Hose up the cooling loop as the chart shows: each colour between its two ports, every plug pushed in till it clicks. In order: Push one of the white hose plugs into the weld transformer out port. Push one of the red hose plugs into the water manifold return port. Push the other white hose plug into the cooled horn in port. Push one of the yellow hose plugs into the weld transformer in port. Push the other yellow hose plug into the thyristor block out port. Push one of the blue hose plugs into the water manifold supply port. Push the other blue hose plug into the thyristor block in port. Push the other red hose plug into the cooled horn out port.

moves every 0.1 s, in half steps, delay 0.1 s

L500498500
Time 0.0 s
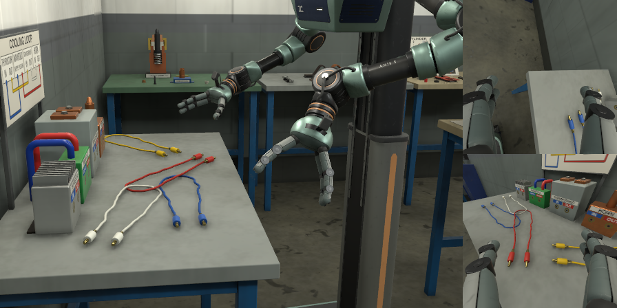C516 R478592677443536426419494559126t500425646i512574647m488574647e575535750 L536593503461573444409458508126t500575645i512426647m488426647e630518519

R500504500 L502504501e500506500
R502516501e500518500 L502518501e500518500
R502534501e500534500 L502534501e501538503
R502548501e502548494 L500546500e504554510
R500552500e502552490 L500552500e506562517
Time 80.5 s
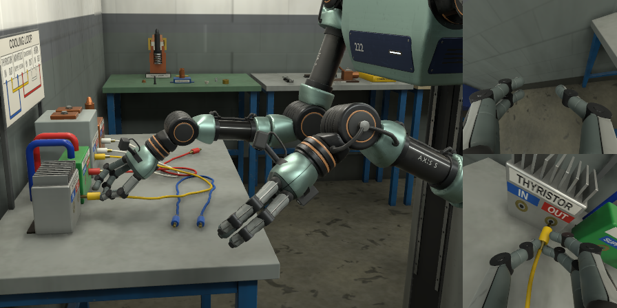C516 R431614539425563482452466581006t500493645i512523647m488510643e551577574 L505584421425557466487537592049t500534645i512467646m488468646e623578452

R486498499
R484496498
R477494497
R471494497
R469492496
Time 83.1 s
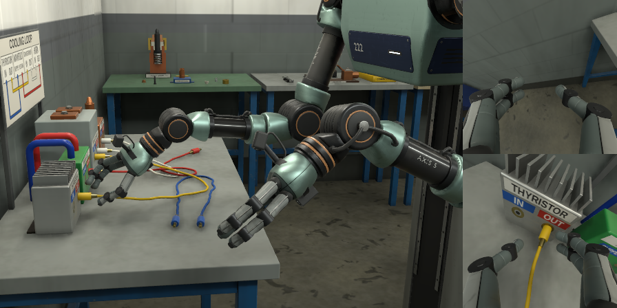C516 R429611539425563481452466581050t500466645i512532647m488534647e549576573 L505584421425557467487537592049t500534645i512467646m488468646e623578452

R585454508499468502500
R590480506499450502500
R594496503499434502500
R596504502497426501500
R601506501497422501500
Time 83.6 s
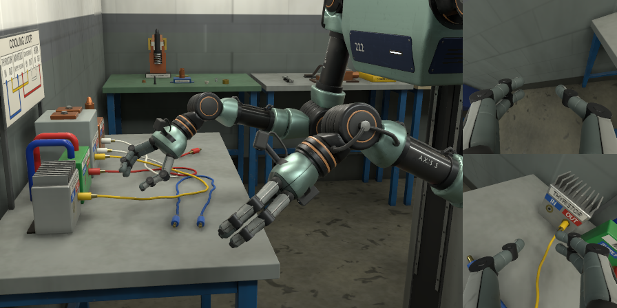C516 R452604540437562454425465556049t500466646i512532647m488533647e563580589 L506584421425557467487537592049t500534645i512467646m488468646e623578452

R608508500497416501500
R611510497497412501500
R611516497497412501500
R598530498496422499500
R574540497496438499500
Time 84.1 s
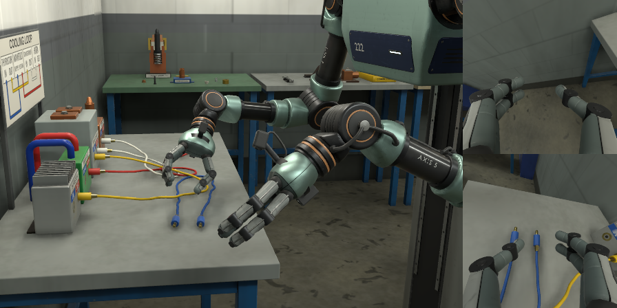C516 R481607538484561422407465491049t500466646i512532647m488533647e565575610 L505584421425557466487537592049t500534645i512467646m488468646e623578452

R544534498498464499500
R520524499500484500500
R508512501
R502502501500498500500
hold
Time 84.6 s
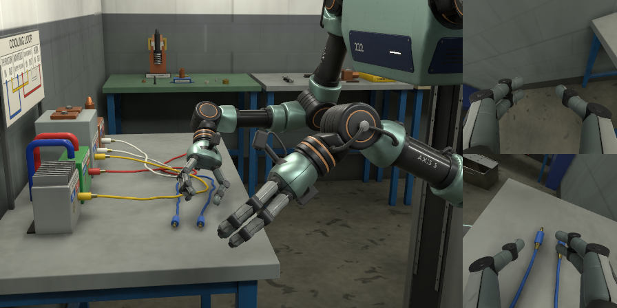C516 R489614538502560420411465471049t500466646i512532647m488533647e564576608 L505584421425557466487537592049t500534645i512467646m488468646e623578452

hold
R500512494t500504500i500495500m500495500
R501526487t500512500i500488500m500488500
R500536483t500512500i500488500m500487500
R498538482t500504499i500497499m500496499
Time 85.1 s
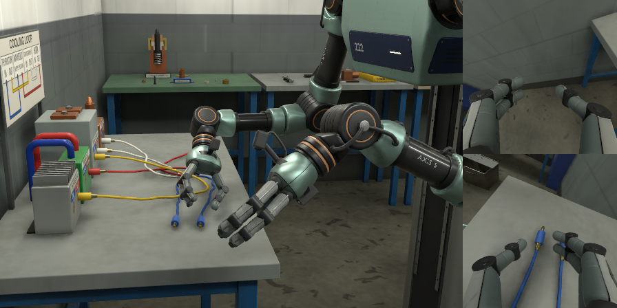C516 R489618536503560420411465471036t500473646i512526647m488526647e564577606 L505584421425557466487537592049t500534645i512467646m488468646e623578452

R499534487t500514495i500488496m500488496
R501526496t500505499i500496499m500496499
R503518499t500514496i500489497m500489497
R502512501t500517493i500486495m500486495
R499510502t500515494
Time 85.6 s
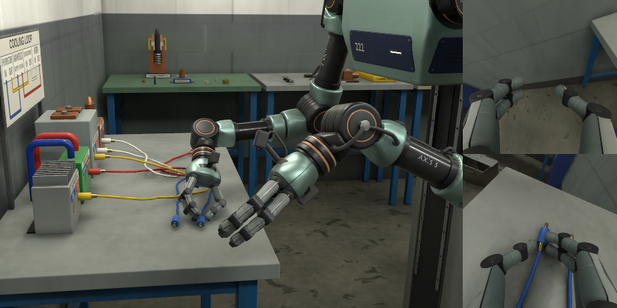C516 R489624534503560420411465471009t500488642i512514644m488514644e563578601 L506583421425557466487537592049t500534645i512467646m488468646e623578452

Rt500488505i500506503m500506503
Rt500483507i500509504m500509504
Rt500481507i500510504m500510505
Rt500482506i500504502
Rt500495503i500503500m500489500
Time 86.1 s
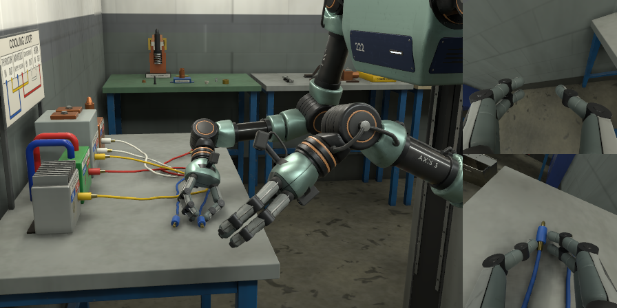C516 R488624533502560420411464471016t500487643i512521647m488520647e563578601 L506584421425557466487537592049t500534645i512467646m488468646e623578452

Rt500497502i500502499m500478491
Rt500517494m500478491
Rm500479490
Rt500515495m500480489
Rt500512495
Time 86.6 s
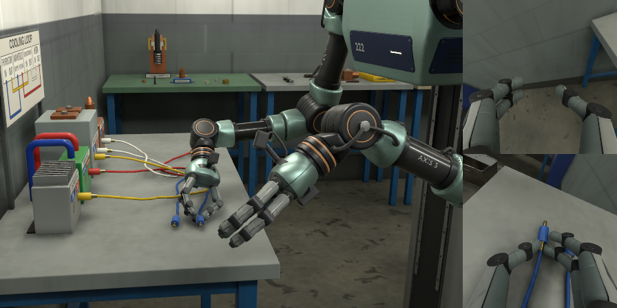C516 R488624533502560420411464471006t500494642i512523647m488511645e563578601 L506584421425557467487537592049t500534645i512467646m488468646e623578452

Rt500512495
R503510503501502496500t500513495
hold
hold
hold
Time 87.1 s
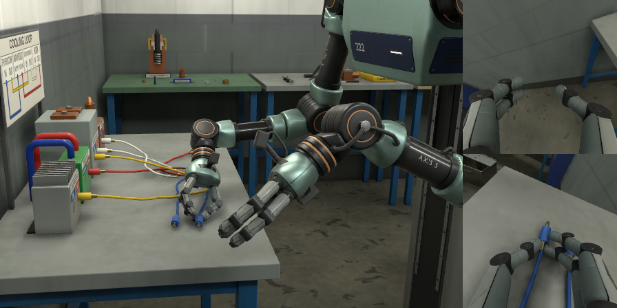C516 R488624533502559420411464472005t500495643i512523647m488512644e563578601 L506584421425557466487537592049t500534645i512467646m488468646e623578452

R503498503
R503482503
R500448504
R495418507500506500500
R476420523500524500500
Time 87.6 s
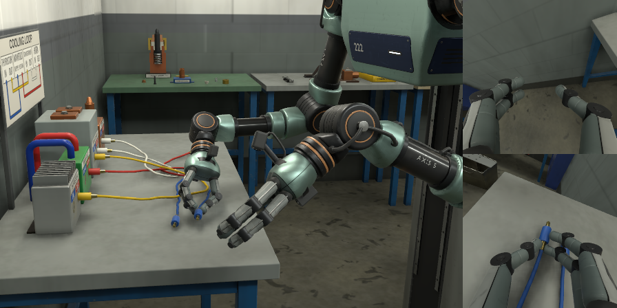C516 R488618534502560420411465472005t500495644i512523647m488512645e563578602 L505584421425557466487537592049t500534645i512467646m488468646e623579452

R451442541500546500500
R428470557500564500500
R411490566500576500500
R403498571500584500500
R402498573502586501500
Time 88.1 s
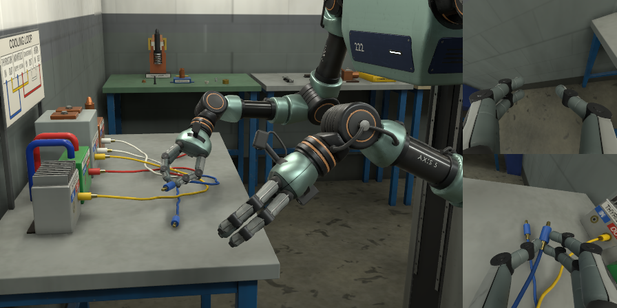C516 R470608547463561430408466518005t500495644i512523647m488512645e566573616 L505584421425557466487537592049t500534645i512467646m488468646e623578452

R406498568502582501500
R408498564502580501500
R405504561502578501500
R402512556502574501500
R408522543502560501500
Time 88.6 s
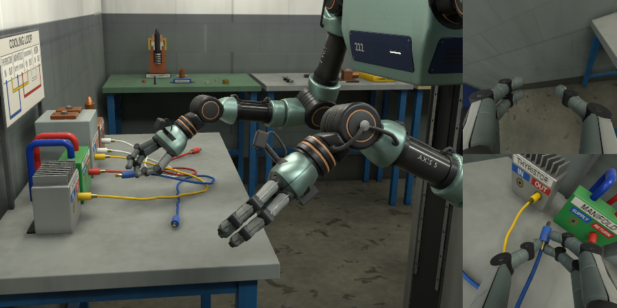C516 R444609565427562470441466573005t500495644i512523647m488512645e563575610 L505584421425557466487537592049t500534645i512467646m488468646e623578452

R424530528502542501500
R452526513502522501500
R479516505
R496506500
hold
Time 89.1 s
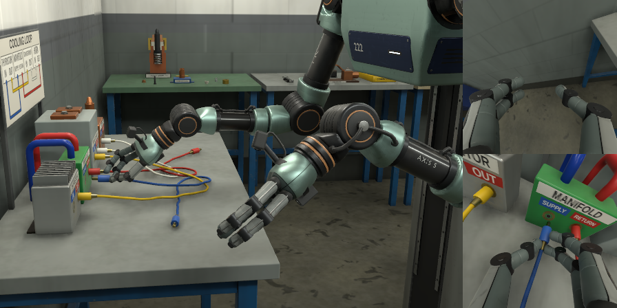C516 R430614571422562490462466586005t500495644i512523647m488512645e553577597 L505584421425557466487537592049t500534645i512467646m488468646e623578452

hold
hold
R496498499501498498500
R493498497500496496500
R491496496
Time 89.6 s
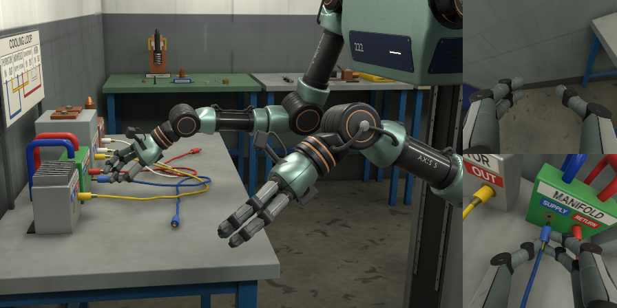C516 R429615571422562490461465585005t500495644i512523647m488512645e552576597 L505584421425557466487537592049t500534645i512467646m488468646e623578452

R491496496501498498500
R488498497501498498500
R486498497
R486496499
R486496499
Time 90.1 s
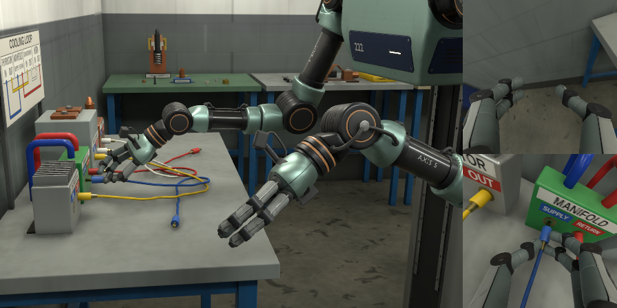C516 R426614569424564488459466585005t500495644i512523647m488512645e548575595 L505584421425557466487537592049t500534645i512467646m488468646e623578452

R484496498
R476494495
R470494495
R470494495
R468490494
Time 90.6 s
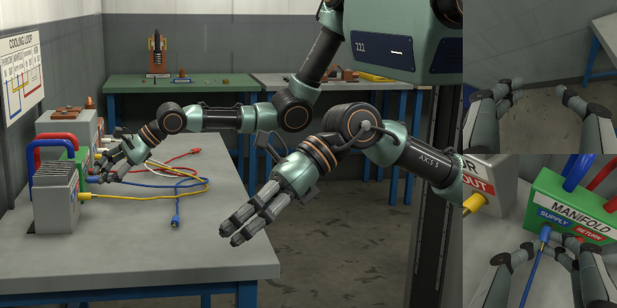C516 R422615569425565489458467585006t500494644i512523647m488510643e544574593 L506583421425557467487537592049t500534645i512467646m488468646e623578452

R467494496
hold
R474494494
R484496496
R495496496
